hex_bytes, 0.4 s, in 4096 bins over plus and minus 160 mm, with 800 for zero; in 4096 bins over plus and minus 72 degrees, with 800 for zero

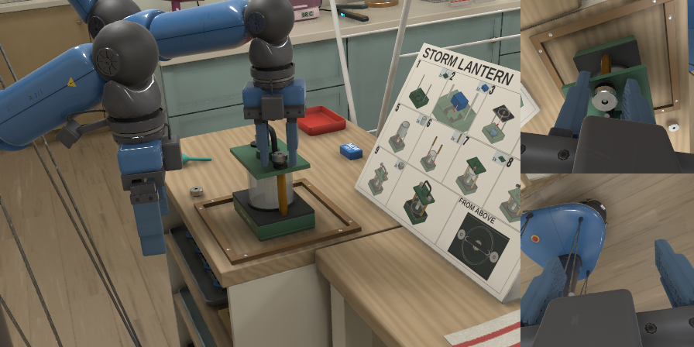R -165 379 721, 1 100 0, 10 0 -99, 94. L 0 392 956, 0 100 0, -99 0 12, 35. Base. Camera 539, -3 40 92, 100 8 0

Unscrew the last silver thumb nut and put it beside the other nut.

8008008008008008000007FD8147FB7FF801969D73800800800
